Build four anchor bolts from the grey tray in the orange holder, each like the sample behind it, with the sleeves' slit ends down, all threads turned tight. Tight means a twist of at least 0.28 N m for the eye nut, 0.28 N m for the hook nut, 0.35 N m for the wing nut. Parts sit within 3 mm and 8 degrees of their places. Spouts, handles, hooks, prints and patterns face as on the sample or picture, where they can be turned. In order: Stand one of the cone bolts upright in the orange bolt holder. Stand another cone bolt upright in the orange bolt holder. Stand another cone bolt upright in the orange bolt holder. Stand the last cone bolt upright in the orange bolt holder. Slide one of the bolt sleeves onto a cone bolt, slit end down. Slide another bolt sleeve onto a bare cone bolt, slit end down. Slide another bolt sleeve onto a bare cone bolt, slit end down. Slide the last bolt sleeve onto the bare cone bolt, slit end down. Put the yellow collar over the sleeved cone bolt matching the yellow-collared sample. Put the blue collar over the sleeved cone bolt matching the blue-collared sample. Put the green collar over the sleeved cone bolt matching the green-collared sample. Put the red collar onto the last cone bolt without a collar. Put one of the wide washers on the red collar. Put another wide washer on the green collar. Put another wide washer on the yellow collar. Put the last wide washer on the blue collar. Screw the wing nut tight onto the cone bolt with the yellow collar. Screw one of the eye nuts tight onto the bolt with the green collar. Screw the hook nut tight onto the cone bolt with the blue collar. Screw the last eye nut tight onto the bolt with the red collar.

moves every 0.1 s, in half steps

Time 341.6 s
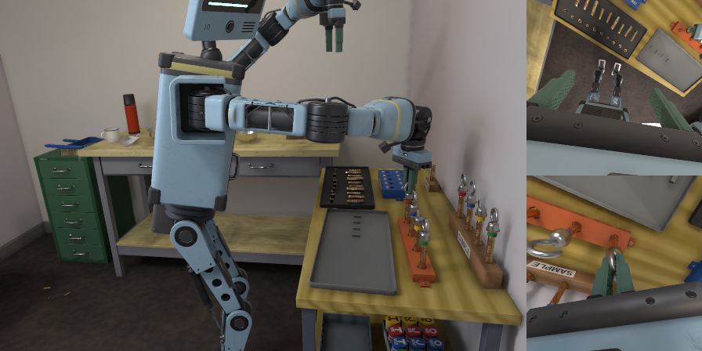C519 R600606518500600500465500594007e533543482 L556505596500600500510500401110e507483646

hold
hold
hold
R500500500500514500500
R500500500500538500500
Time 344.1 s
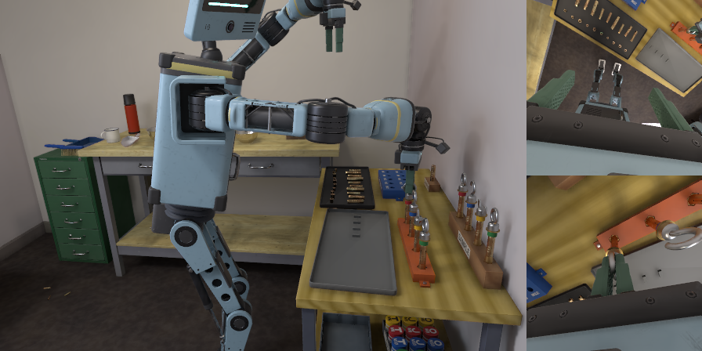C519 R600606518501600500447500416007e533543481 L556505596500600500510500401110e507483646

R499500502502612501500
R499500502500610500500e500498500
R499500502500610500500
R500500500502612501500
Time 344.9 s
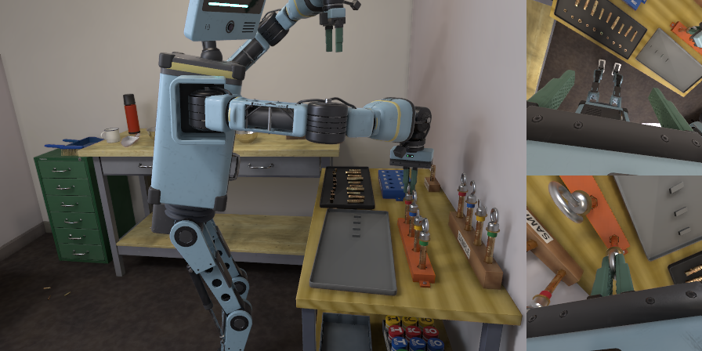C519 R600606518500600499416501555007e533543481 L556505596500600500510500401110e507483646

R500500500500552500500
R500500500500524500500
hold
hold
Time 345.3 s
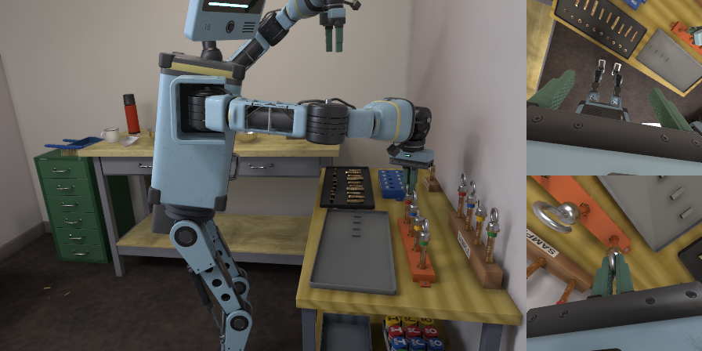C519 R600606518500600499427501568007e533543482 L556505596500600500510500401110e507483646

R500500500500500500540
R500500500500500500540
R500500500500500500540
hold
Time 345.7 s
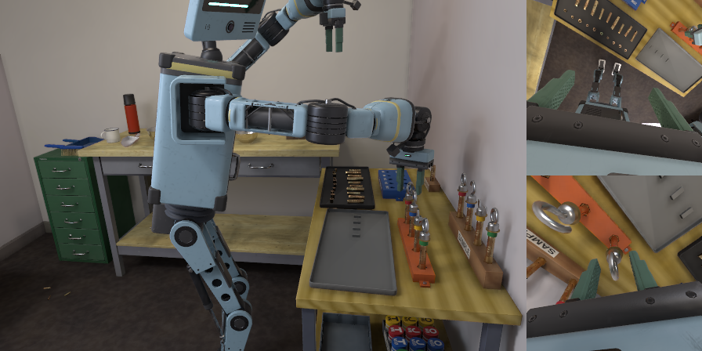C519 R600606518500600499427501568051e533544482 L556505596500600500510500401110e507483646

hold
hold
R500500500500496500500
R500500500500474500500
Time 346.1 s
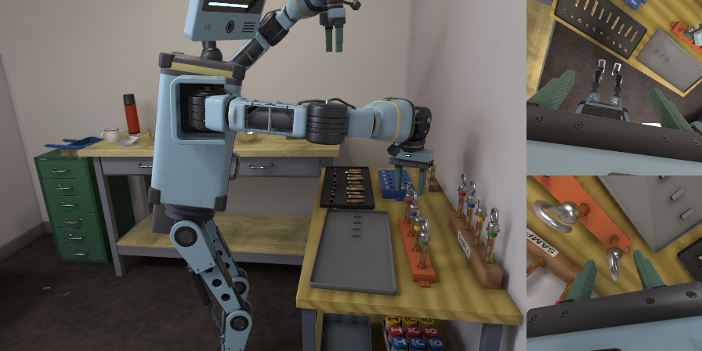C519 R600606518500600499424501565055e533544482 L556505596500600500510500401110e507483646

R500500500500448500500
R500500500500422500500e501494498
R500500500500402500500
R500500500502390501500
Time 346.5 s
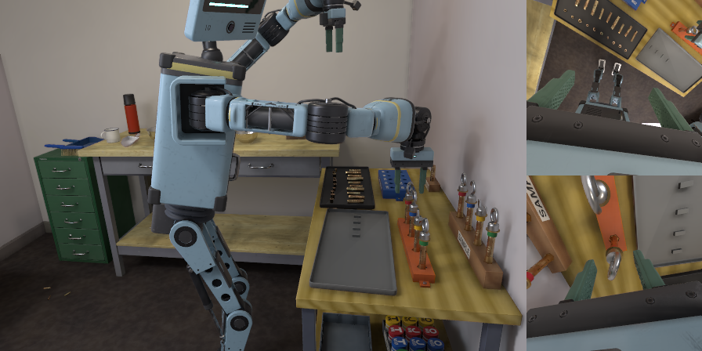C519 R600606519501600499400501509055e533543481 L556505596500600500510500401110e507483646

R500500500502388501500e500498500
R500500500500388500500
R500500500500390500500
R500500500500390500500
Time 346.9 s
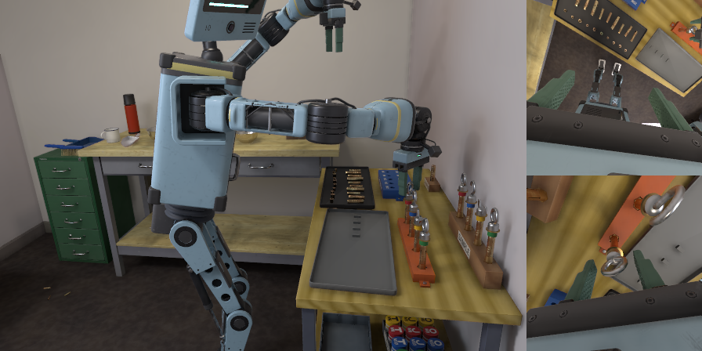C519 R600606518500600500425500433055e533543481 L556505596500600500510500401110e507483646

R500500500500388500500e499496502
R500500500500388500500
R500498500500388500500
R500502500500388500500e500498500
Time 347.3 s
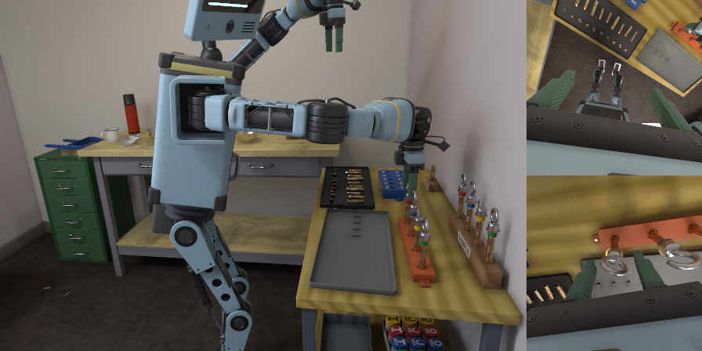C519 R600606519500600500498500400055e533543482 L556505596500600500510500401110e507483646

R500500500500390500500
R500500500500388500500
R500500500500388500500
R500500500500388500500e500496500
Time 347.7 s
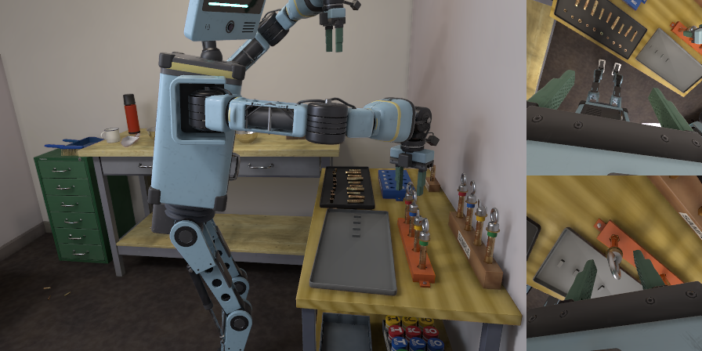C519 R600606519500600500572500431055e533543481 L556505596500600500510500401110e507483646

R500500500500388500500
R500500500500388500500
R500500500500388500500
R500500500500388500500e500496500
